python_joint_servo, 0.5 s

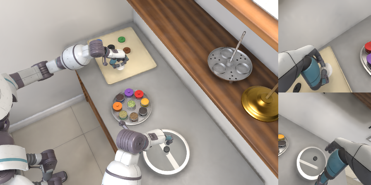R joints 88 58 -39 119 -122 93 -135, 707 -294 271, 0 0 -100, 100 0 0, 119, tips 21 -14 152, 30 130 154, 6 130 155. L joints 59 41 -15 109 30 -86 29, 781 356 99, 8 2 -100, -99 -12 -8, 2, tips 24 -41 132, 27 -70 135, 9 -56 78. Torso joints 405. Base. Camera 490 -639 1353, 21 50 -84, 92 -40 0
right.servo_j([1.541, 1.010, -0.682, 2.075, -2.136, 1.627, -2.362])
right.gripper.move(0.119)
right.move_thumb(0.021, -0.014, 0.152)
right.move_index(0.030, 0.130, 0.154)
right.move_middle(0.006, 0.130, 0.155)
left.servo_j([1.031, 0.711, -0.268, 1.898, 0.523, -1.498, 0.507])
left.gripper.move(0.002)
left.move_thumb(0.024, -0.041, 0.132)
left.move_index(0.027, -0.070, 0.135)
left.move_middle(0.009, -0.056, 0.078)
torso.move(0.405)
base.move(0.000, 0.000, 0.000)

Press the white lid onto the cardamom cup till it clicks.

right.servo_j([1.541, 1.010, -0.681, 2.076, -2.135, 1.626, -2.361])
left.servo_j([1.106, 0.572, -0.410, 1.997, 0.462, -1.612, 0.546])
left.gripper.move(0.000)
left.move_thumb(0.025, -0.046, 0.130)
left.move_index(0.028, -0.066, 0.132)
